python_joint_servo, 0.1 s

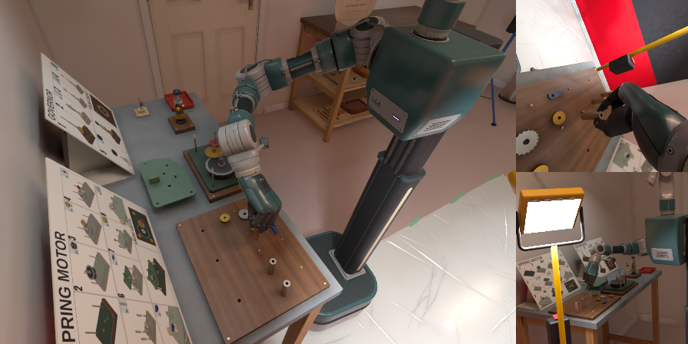R joints 61 25 -73 96 89 -63 -69, 474 105 92, 27 18 -95, -55 83 0, 2, tips 15 34 124, 17 58 125, 7 45 63, -10 42 57, -22 41 51. Torso joints 769. Base. Camera 658 471 671, -30 -65 -70, -93 36 7
arm.servo_j([1.064, 0.435, -1.273, 1.673, 1.550, -1.098, -1.207])
arm.gripper.move(0.002)
arm.move_thumb(0.015, 0.034, 0.124)
arm.move_index(0.017, 0.058, 0.125)
arm.move_middle(0.007, 0.045, 0.063)
arm.move_ring(-0.010, 0.042, 0.057)
arm.move_little(-0.022, 0.041, 0.051)
torso.move(0.769)
base.move(0.000, 0.000, 0.000)

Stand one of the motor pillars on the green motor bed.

arm.servo_j([1.101, 0.548, -1.241, 1.754, 1.597, -1.113, -1.164])
arm.gripper.move(0.000)
arm.move_thumb(0.018, 0.050, 0.119)
arm.move_index(0.019, 0.043, 0.119)
arm.move_ring(-0.010, 0.044, 0.056)
arm.move_little(-0.022, 0.042, 0.050)
